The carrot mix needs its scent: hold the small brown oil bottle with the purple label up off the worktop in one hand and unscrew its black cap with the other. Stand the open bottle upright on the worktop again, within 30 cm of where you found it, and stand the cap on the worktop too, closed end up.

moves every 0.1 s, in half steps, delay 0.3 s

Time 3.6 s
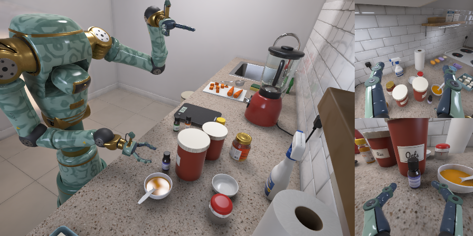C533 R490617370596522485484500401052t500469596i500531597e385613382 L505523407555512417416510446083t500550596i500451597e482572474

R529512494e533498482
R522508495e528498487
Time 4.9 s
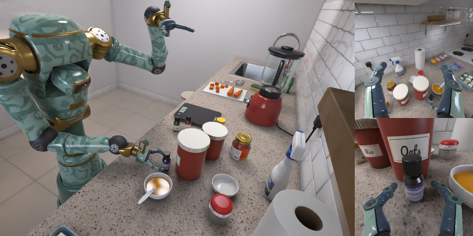C533 R501622368596522485484500401047t500471596i500529597e396613377 L505524406555514417416514447076t500544597i500458598e482571474

Ri500495500 L492556461559518484500t500495500i500511500
Rt500505500i500495500 L488556461559522484500t500494500i500505500
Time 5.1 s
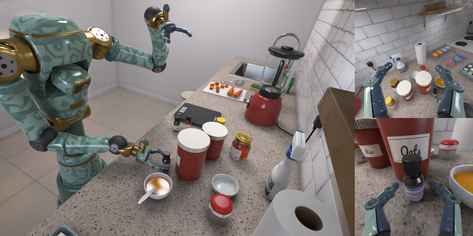C533 R501622368596522485484500401043t500472596i500526597e396613377 L505528403553524419416525452063t500537597i500464597e483569474

Rt500505500i500495500 L484556464558526486500t500494500i500505500
Rt500505500i500495500 L481558465556528489500t500493500i500504500
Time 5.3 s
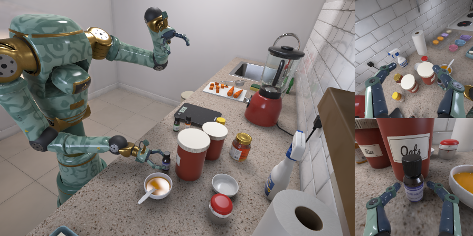C533 R501622368596522485484500401037t500476596i500523597e396613377 L505535399550539423415540465052t500533596i500470597e484566473

Rt500505500i500495500 L478558467554530490500t500499500i500508499
Rt500505500i500495500 L473556467553534492500t500484496i500528490e514496451
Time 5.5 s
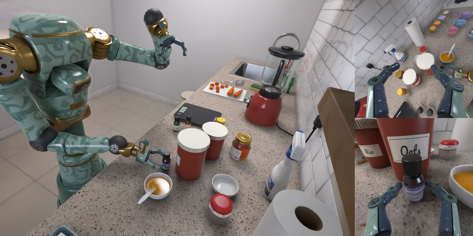C533 R501622368596522485484500401031t500478596i500521597e396613377 L503541395547552428416551482045t500530597i500474597e486564470

Rt500508498i500487496 L473556467552536494500t500494499i500508498
R496492498500494500500t500522489i500467480 L473556469551538496500t500500501i500492502e512488457
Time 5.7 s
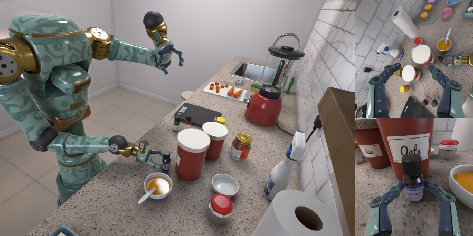C533 R501622368596522485484500401026t500481596i500519597e396613377 L502548391542564436417556502038t500526597i500477597e488562466

R494484499500486500500t500533476i500458459 L470556470547540498500t500506502i500485504e511478468
R487470498500474500500t500534473i500459455 L470556470546544502500e510472469
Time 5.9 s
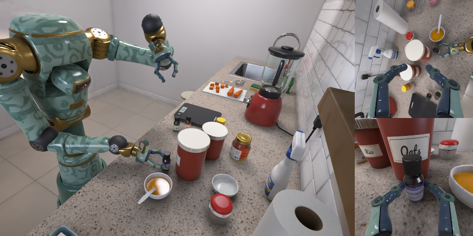C533 R501622368596522485484500401025t500482597i500518597e396613377 L500553389537572442420556518026t500523596i500485595e490561462

R479460501500464500500t500534473i500458455 L472558471545544504500t500501500e508480460
R470464503500458500500t500533474 L472558471543546507500e506482454
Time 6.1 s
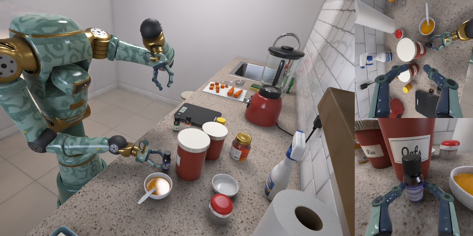C533 R501622368597523488487500401021t500484596i500516596e396613375 L496561385530584454427551545025t500521596i500484596e491560457

R462470506500458500500t500532476 L474560472541548511500e505480453
R457478506500458500500 L476560475539548512500e502482450
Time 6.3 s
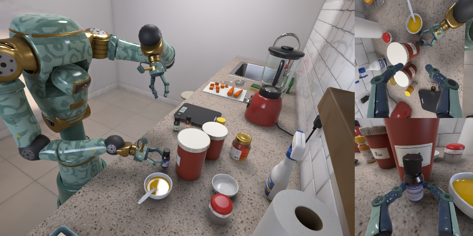C533 R499618368597523498498500400020t500485595i500516596e395613367 L493567382522591465435541564033t500523597i500479597e492557453

R454484509500458500500 L478560476535548515500e499490451
R458490509500462500500 L480558477527544513500e497494454
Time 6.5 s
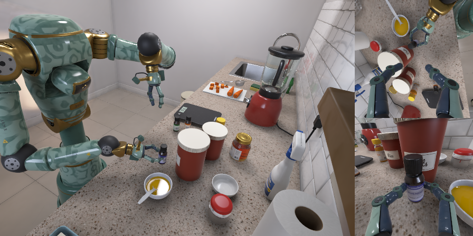C533 R496615369596523513514500401020t500486594i500517596e393611353 L490574379514596477447527580033t500523597i500478597e493555448

R463494507500468500500 L484554481518540509500
R473496505500476500500 L488546488509534504500
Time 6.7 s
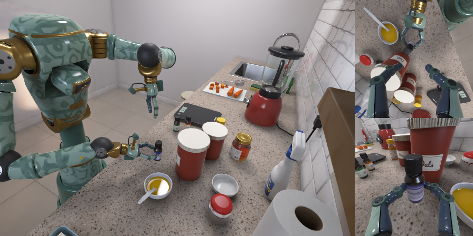C533 R491613370593523528529500404020t500486594i500517596e392606340 L488581377507599489462513591033t500522597i500478597e493553443

R483496503500486500500 L490536493502528501500
R492496503500494500500 L495522497500518500500
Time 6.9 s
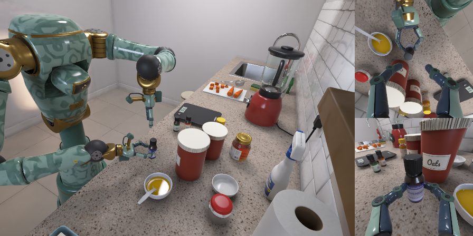C533 R487612371589523540541500409020t500486594i500517596e391600330 L486587374501600498476502597033t500522597i500478597e492552438

L496512498500510500500
R498498504500498500500 L498506499
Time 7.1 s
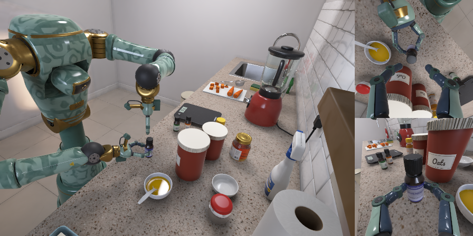C533 R485612371585523547548500412020t500486594i500517596e392594324 L485592373500600500488500599033t500522597i500478597e492554436

L497502501498502499500
hold
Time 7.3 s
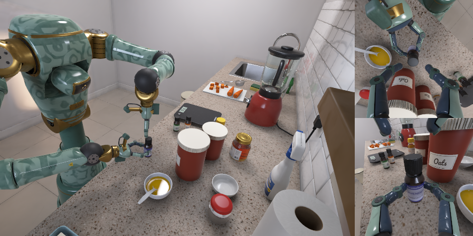C533 R484611371585523548550500413020t500486594i500517596e392593322 L485594372500600500494500600033t500522597i500478597e492555435

L499498502500500500500
hold
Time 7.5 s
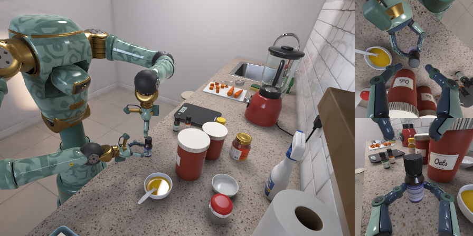C533 R484611372584523549550500413020t500486594i500517596e392592322 L485595372500600500495500600033t500522597i500478597e492556435

hold
hold
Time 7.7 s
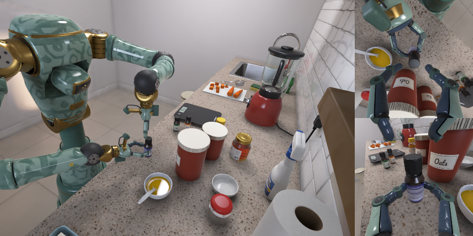C533 R484611372584523549550500414020t500486594i500517596e392592322 L484595372500600500496500600033t500522597i500478597e492556435

hold
R498500504 L496496505
hold
R498498504
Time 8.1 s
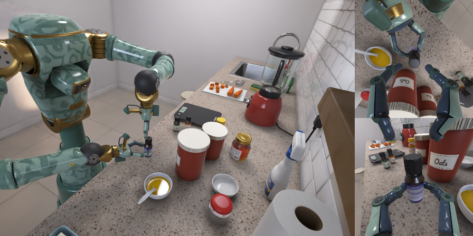C533 R484611372584523549550500414020t500486594i500517596e392592322 L485595372500600500496500600033t500522597i500478597e492556435

Rt500531477i500457454
hold
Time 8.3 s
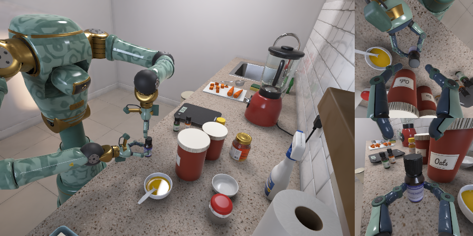C533 R484612372584523549550500414020t500486594i500517596e392592322 L484594372500600500496500600033t500522597i500478597e492556435

hold
L501510503
L503522504500498500500
L506530505
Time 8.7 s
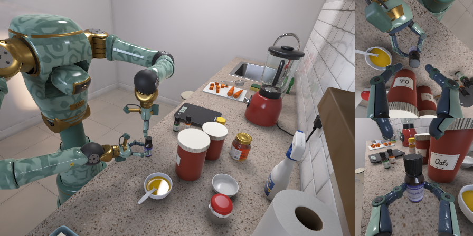C533 R484612372584523549550500414020t500486594i500517596e392592322 L484594372500600500496500600033t500522597i500478597e492556435

L506534505
L504528506500498500500
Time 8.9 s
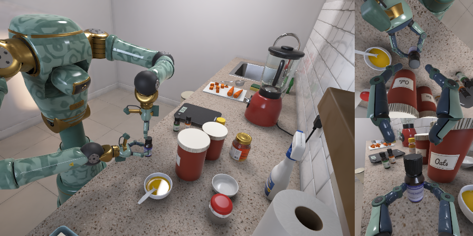C533 R484612372584523549550500414020t500486594i500517596e392592322 L485596372500600500496500600033t500522597i500478597e492556435

L500516504
L499508502
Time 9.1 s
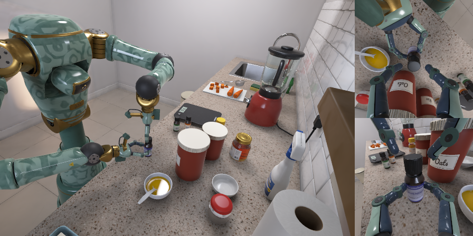C533 R484612372584523549550500414020t500486594i500517596e392592322 L486600373500600500495500600033t500522597i500478597e491558435

L499502502
hold
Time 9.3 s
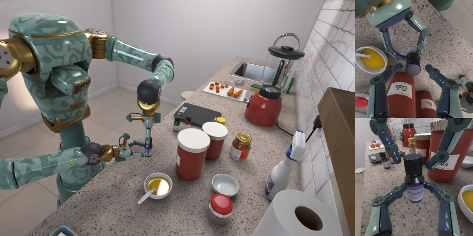C533 R484612372584523549550500414020t500486594i500517596e392592322 L486602373500600500494500600033t500522597i500478597e491559436

hold
Lt500495500i500505500
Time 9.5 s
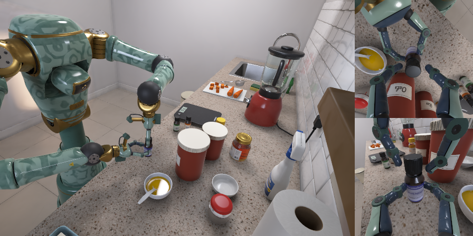C533 R484612372584523549550500414020t500486594i500517596e392592322 L486603373500600500494500600033t500522597i500478597e491560436

hold
Lt500495500i500505500
Lt500494500i500505500
Lt500494500i500505500
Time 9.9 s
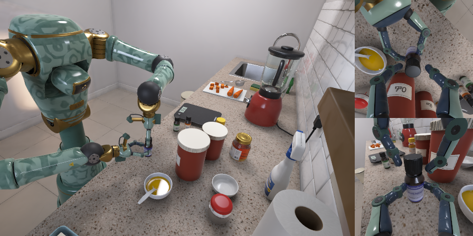C533 R484612372584523549550500414020t500486594i500517596e392592322 L486603373500600500494500600031t500521597i500479597e491560436

Lt500494500i500505500
Lt500492497i500511496
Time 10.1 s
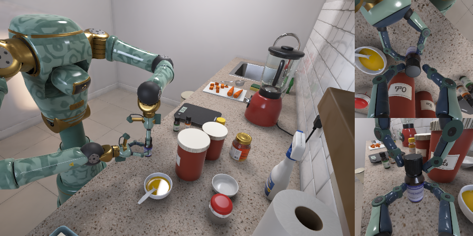C533 R484612372584523549550500414020t500486594i500517596e392592322 L486603373500600500494500600025t500518597i500482597e491560436

Lt500478488i500531481
Lt500469474i500541460
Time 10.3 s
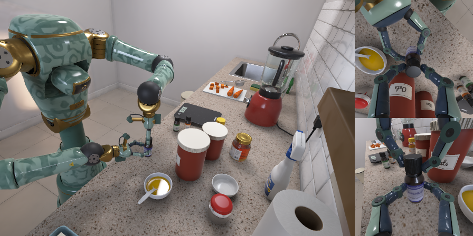C533 R484612372584523549550500414020t500486594i500517596e392592322 L486603373500600500494500600020t500514597i500484597e491560436

Lt500467470i500541454
Lt500468471i500541454
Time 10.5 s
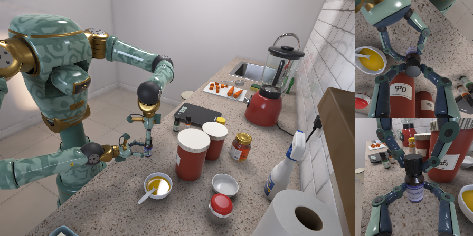C533 R484612372584523549550500414020t500486594i500517596e392592322 L486603373500600500494500600018t500513597i500484597e491560436

Lt500469473
Lt500470474i500542453
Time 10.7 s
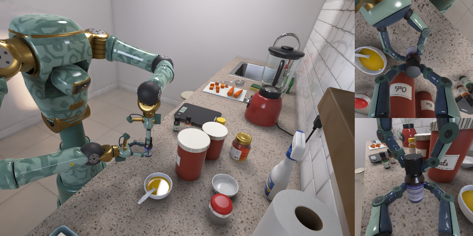C533 R484612372584523549550500414020t500486594i500517596e392592322 L486603373500600500494500600016t500512596i500485596e491560436

hold
hold
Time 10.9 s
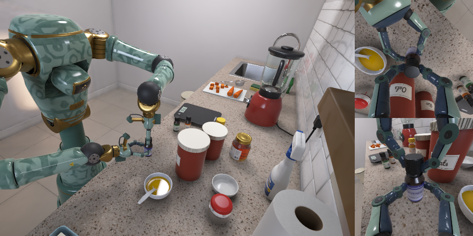C533 R484611372584523549550500414020t500486594i500517596e392592322 L486603373500600500494500600015t500510595i500485596e491560436

L499498502498496499500
Rt500531478i500458453 L499498502498492499500
L497498501500484500500
L497496501500474500500
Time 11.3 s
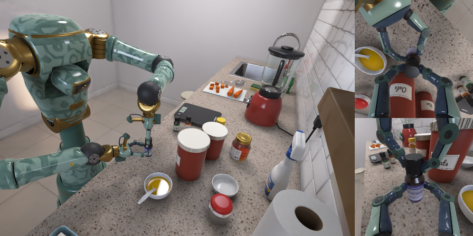C533 R484612372584523549550500414020t500486594i500517596e392592322 L486603373500600500494500600015t500510595i500485596e491560436

L497496501500464500500
L499498502500458500500
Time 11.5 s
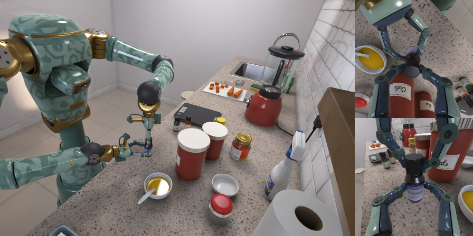C533 R484612372584523549550500414020t500486594i500517596e392592322 L486603373500600500492500600015t500510595i500485596e491560436

L499498502500472500500
Re506494496 L499496502500488500500
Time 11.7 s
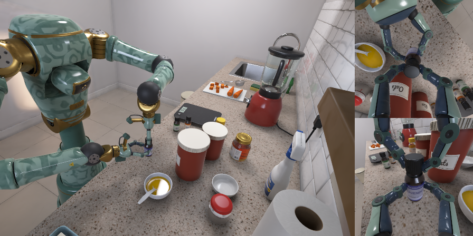C533 R484612372584523549550500414019t500486594i500517596e392592322 L486603373500600500483500598015t500510595i500485596e491560436

Re510490494
R497500501500502500500 L497498501500486500500
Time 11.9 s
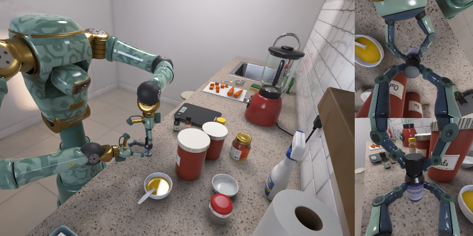C533 R484611372584523549550500414019t500486594i500517596e392592322 L486603373500600500472500596015t500510595i500485596e491561436

L497498501500460500500
R498498504500504500500 L497496501500434500500
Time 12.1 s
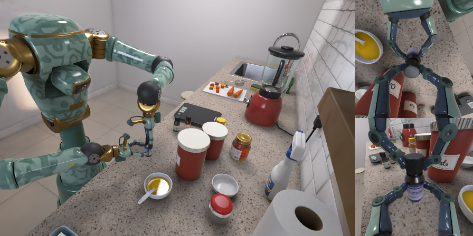C533 R484611372584523549550500414019t500486594i500517596e393592322 L486603373500600500463500593015t500510595i500485596e491561436

R498498504500506500500 L497496501500420500500
R497500505500508500500e495512511 L497498501500410500500
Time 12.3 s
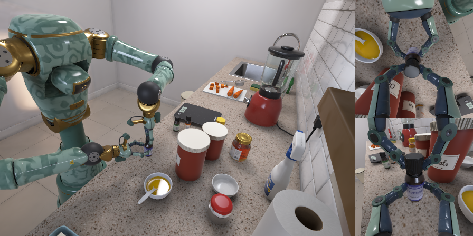C533 R484611372584523549550500414019t500486594i500517596e393591321 L486603373500600500462500593015t500510595i500485596e491561436

R497500505498508499500 L497498501500402500500
R498498504498510499500 L497496501500396500500
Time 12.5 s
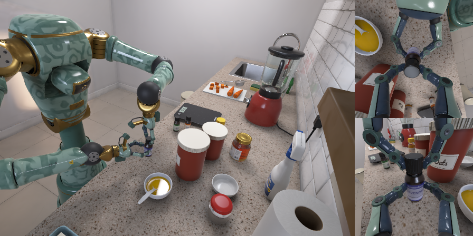C533 R484612372584523548550500413019t500486594i500517596e393592322 L486603373500600500446500584015t500510595i500485596e491561436

R497498505500514500500 L497496501501394498500
R497500505500518500500 L497496501501394498500t500470476
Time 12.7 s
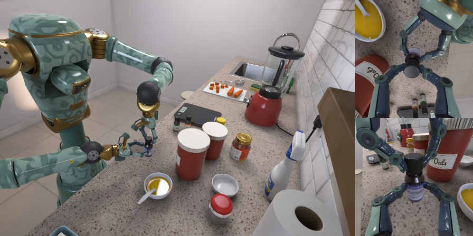C533 R484612372586523545547501412019t500486594i500517596e392593323 L486603373500600500417500556014t500510595i500485596e490562436

R497500505500520500500 L498498499498396499500e494518495
R498500504500520500500 L500498500498396499500
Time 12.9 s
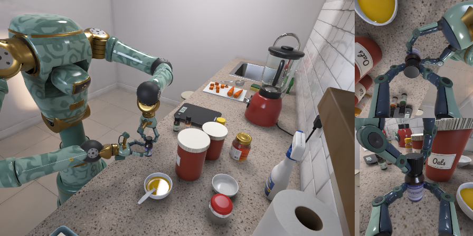C533 R484612372587523543545500410019t500486594i500517596e391595325 L486603373500600500405500531014t500510595i500485596e490563436

R498498504500518500500 L500496500500394500500
R498498504498518499500 L500496500500394500500
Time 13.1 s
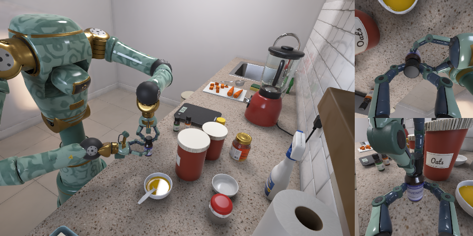C533 R484612373590523537538500407019t500486594i500517596e389599328 L486603373500600501402500482015t500510595i500485596e490564435

R498500504498518499500 L500496500500394500500
R498500504500518500500 L499498502500394500500e500500496
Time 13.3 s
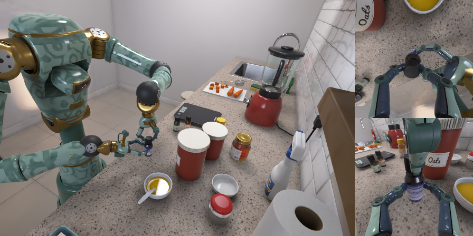C533 R484612373593523530531500405019t500486594i500516596e387602333 L486603372500600500415500447015t500510595i500485596e489567435

R498500504500518500500 L499498502500396500500
R498498504500520500500 L499496502500396500500
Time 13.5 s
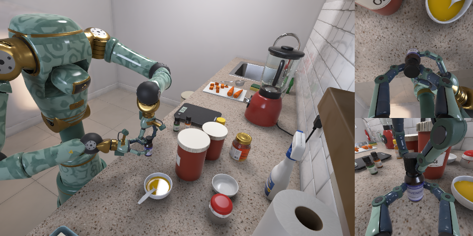C533 R484611373594523524524500403019t500486594i500516596e385605338 L486603372500600500442500418015t500510595i500485596e489568435

R498498504500520500500 L499496502500394500500e501496498
R498498504500518500500 L499496502500394500500
